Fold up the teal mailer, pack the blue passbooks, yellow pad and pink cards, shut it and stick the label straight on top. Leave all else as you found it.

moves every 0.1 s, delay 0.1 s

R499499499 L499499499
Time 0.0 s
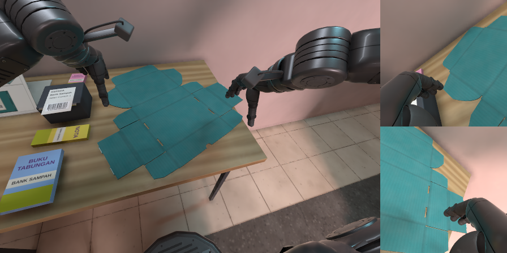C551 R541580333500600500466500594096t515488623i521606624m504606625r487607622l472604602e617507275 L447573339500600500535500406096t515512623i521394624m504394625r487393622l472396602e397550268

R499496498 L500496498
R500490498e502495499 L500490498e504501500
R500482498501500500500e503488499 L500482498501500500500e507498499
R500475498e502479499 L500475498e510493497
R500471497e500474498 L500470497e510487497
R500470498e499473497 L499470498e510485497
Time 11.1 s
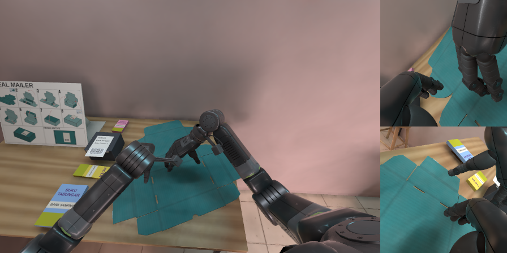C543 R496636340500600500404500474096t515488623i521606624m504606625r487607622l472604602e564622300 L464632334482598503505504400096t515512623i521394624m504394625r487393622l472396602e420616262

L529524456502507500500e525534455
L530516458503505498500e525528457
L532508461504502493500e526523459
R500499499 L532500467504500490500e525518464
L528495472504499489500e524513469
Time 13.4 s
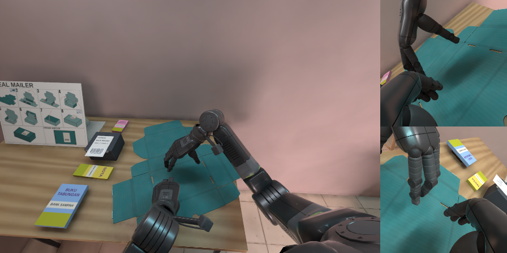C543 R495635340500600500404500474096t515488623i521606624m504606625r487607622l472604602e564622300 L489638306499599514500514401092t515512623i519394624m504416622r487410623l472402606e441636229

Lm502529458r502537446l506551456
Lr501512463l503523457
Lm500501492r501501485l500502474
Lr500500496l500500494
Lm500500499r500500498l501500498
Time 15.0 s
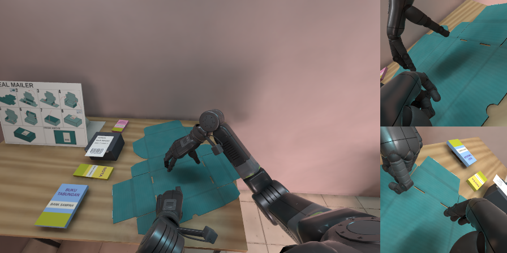C543 R495635340500600500404500474096t515488623i521606624m504606625r487607622l472604602e564622300 L492645302500599514501514401029t516484612i516423608m506456574r490460566l479461559e440637223

L503509495r500500501
L502509495i500499500m500500501
L502507496
L501506497
R498509500 L500505499
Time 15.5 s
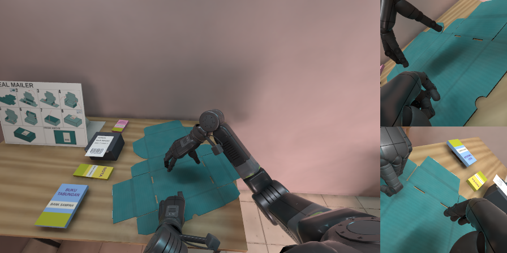C543 R495635340500600500404500474096t515488623i521606624m504606625r487607622l472604602e564622300 L493649299500599514501514401031t516485607i516421607m506456575r490460566l479461559e440637220

R497525500 L500505499
R497537499500499500500 L499505500
R497536499 L499505500
R498529500 L499505501
R498522500 L499505501
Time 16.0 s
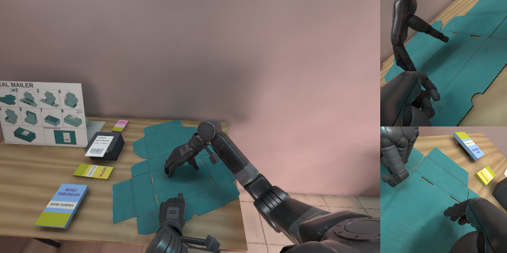C543 R495648340500600500404500473096t515488623i521606624m504606625r487607622l472604602e564624297 L493652299500599514501514401031t516485607i516421607m506456575r490460566l479461559e440637219

R499514500 L499504501
hold
hold
R500509500
Rm499501502
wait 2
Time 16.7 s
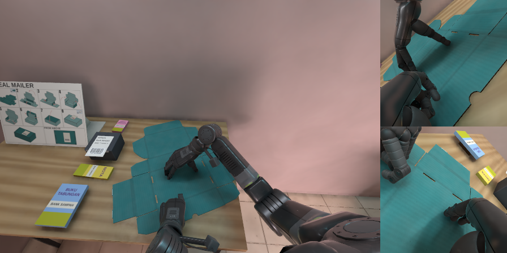C543 R494651341497600501404497473096t515487623i521606624m505605625r487607622l472604602e565625296 L493653300500599514501514401031t516485607i516421607m506456575r490460566l479461559e439637219

Rm498502502
L498500502
Rt500501500
hold
Rm498503501
hold
Rm497503501
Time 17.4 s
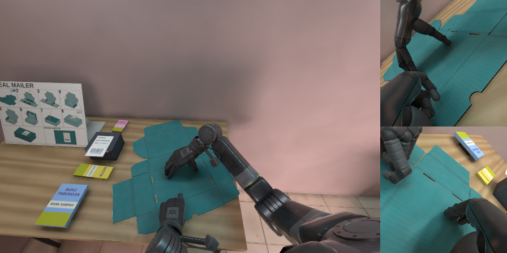C543 R494651341496600501404497473096t515487623i521606624m505606625r487607622l472604602e565625296 L493653300500599514501514401031t516485607i516421607m506456575r490460566l479461559e439637219

hold
Rt500502501
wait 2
L499502502497500500500
Rm497504500 L500504502495500500500
L500505502
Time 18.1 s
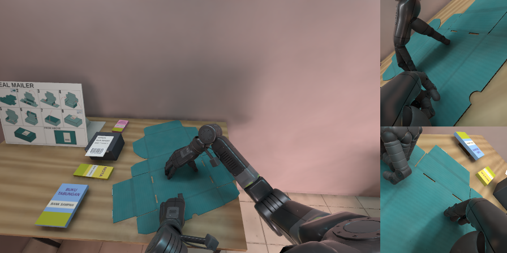C543 R494651341497600501404497472096t515488623i521606624m504606625r487607622l472604602e565625296 L493654300500599512501512401031t516485607i516421607m506456575r490460566l479461559e439637219

L499505502498500500500
L497503504
L496503506
Rt501501500m497504501 L495502509
L495502509
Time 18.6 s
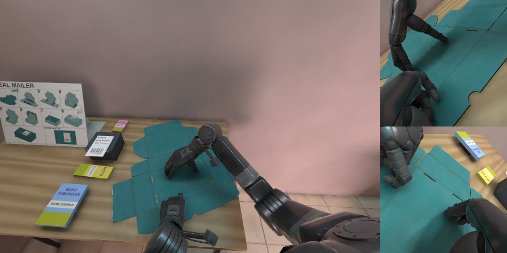C543 R494651341497600501404497472096t515488623i521606624m504606625r487607622l472604602e564625296 L493655302500600509501509400031t516485607i516421607m506456575r490460566l479461559e440637221

hold
Lt500499500
Rt501501500m498502501 L497500504503500500500t499498499
L497497503507500500500t499497499e492499496
Rt501502500m499500501 L497493503510500500500
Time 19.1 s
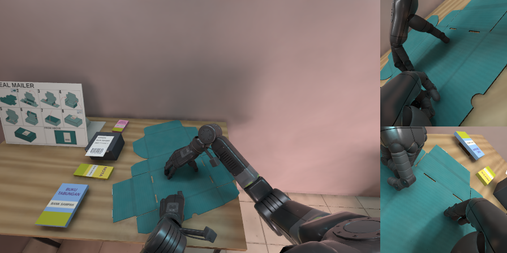C543 R494651341497600501404497473096t515487622i521606624m502610625r487607622l472604602e564625296 L492654303500599510501510401032t517486608i516421607m506456575r490460566l479461559e440637222

Rt501503501m500497501 L497489503512500500500t498497499
Rt501504501m500495501 L497483504513500500500t498497499
Rt501505501m501494501 L496479506514500500500
Rm502493502 L495476509513500500500t498496498
Rm502492502 L495477511510500500500
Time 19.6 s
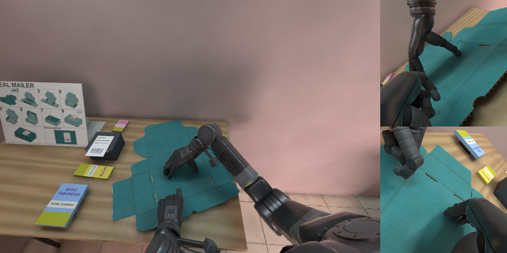C543 R494651341498600501404498473096t515488622i521606624m501612624r487607622l472604602e565625296 L492648304499596529501529404032t516486608i516421607m506456575r490460566l479461559e436637218

Rt502504501m503491503 L496483510506500500500
Rm503489503
Rm504488503 Lt498496497
Rm504487503
Rm504486503
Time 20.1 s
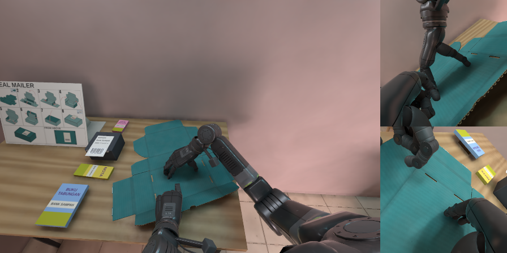C543 R494651341498600501404498473096t515488622i521606624m502612624r487607622l472604602e565625296 L491643306499594535501535406030t516484607i516421607m506456575r490460566l479461559e435637219

Rm504485503
Rm505485503
Rm505484503
Rm504483503
Rm504483503 Lt498499499
Rm504483503
Rm503483502
Rm503483502 Lt499499499
Rm502483502
Lt499500499
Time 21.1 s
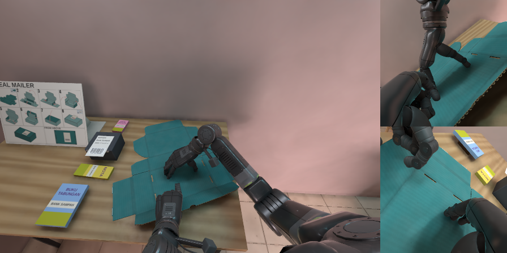C543 R493651341497600501404498473096t515489623i521606624m505607625r487607622l472604602e565625296 L491643306499593536501536407029t515484607i516421607m506456575r490460566l479461559e435637219

hold
hold
Rm501484503 L499506500500500500500t499499499
R504508499 L499512497499501500500
R509501502499501497500 L498517493497503500500
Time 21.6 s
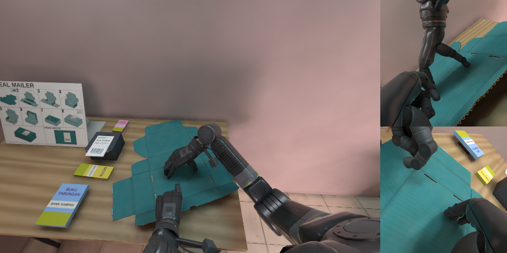C543 R493651341497600501404497473096t515489623i521606624m505606625r487607622l472604602e565625296 L491644305500594535501535406030t516484607i516421607m506456575r490460566l479461559e435637218

R515494507 L497517492496505500500e485497495
R523496512t501502501 L497517491495506500500
R526500513t499497500m500496501 L498515491495506500500t499501500
R519508508t499496500m499510499 L495510495496505500500t500501500
R510513503m498511498 L491502502499503500500t501501500
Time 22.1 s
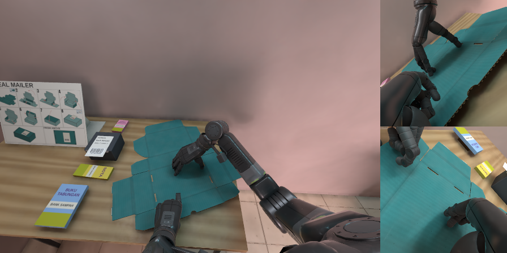C543 R502650344499600500403499474095t516490624i521606624m506594628r487607622l472604602e569624296 L491652300502596529493529404029t515483607i516421607m506456575r490460566l479461559e430636214

R503513501m497511498 L489492511503501500500t501501500
Rm497510499 L490483517506500499500
R499510500t500499500m497510500 L492477520505500499500
Rm497510500 L492475522
Rm498506500 L491477525498500500500
